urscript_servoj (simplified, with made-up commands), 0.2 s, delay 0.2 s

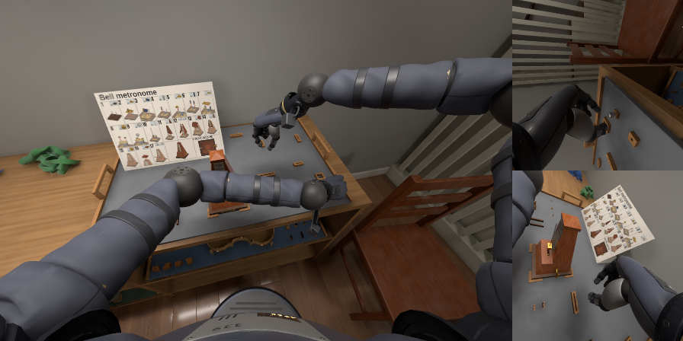R joints 111 30 -115 95 111 -38 -6, 554 -28 1027, 0 0 -100, 46 89 0, 9, tips 15 30 125, 16 63 125, 6 43 74, -10 40 66, -22 39 59. L joints 65 -6 -96 86 17 -51 6, 487 -245 883, 71 -2 -71, 3 100 0, 13, tips 15 -27 124, 15 -67 125, 6 -43 74, -10 -40 66, -21 -39 59. Torso joints 703. Base. Head 0 50. Camera 127 0 1410, 64 0 -77, 0 -100 0
right: servoj([1.9306, 0.5277, -2.0112, 1.6665, 1.9350, -0.6548, -0.1084])
right: rq_move(232)
right: set_thumb([0.015, 0.030, 0.125])
right: set_index([0.016, 0.063, 0.125])
right: set_middle([0.006, 0.043, 0.074])
right: set_ring([-0.010, 0.040, 0.066])
right: set_little([-0.022, 0.039, 0.059])
left: servoj([1.1406, -0.1028, -1.6723, 1.4933, 0.3042, -0.8952, 0.0987])
left: rq_move(221)
left: set_thumb([0.015, -0.027, 0.124])
left: set_index([0.015, -0.067, 0.125])
left: set_middle([0.006, -0.043, 0.074])
left: set_ring([-0.010, -0.040, 0.066])
left: set_little([-0.021, -0.039, 0.059])
set_torso([0.703])
set_base([0.000, 0.000, 0.0000])
set_head([0.0016, 0.8733])

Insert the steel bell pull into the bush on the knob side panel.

right: rq_move(231)
right: set_thumb([0.016, 0.029, 0.125])
right: set_index([0.015, 0.064, 0.125])
right: set_middle([0.006, 0.043, 0.073])
right: set_little([-0.021, 0.039, 0.059])
left: servoj([1.0448, -0.0959, -1.6303, 1.4632, 0.2300, -0.8731, 0.0443])
left: set_thumb([0.015, -0.027, 0.125])
left: set_little([-0.021, -0.039, 0.060])
set_base([0.000, 0.000, -0.0001])
set_head([0.0038, 0.8723])
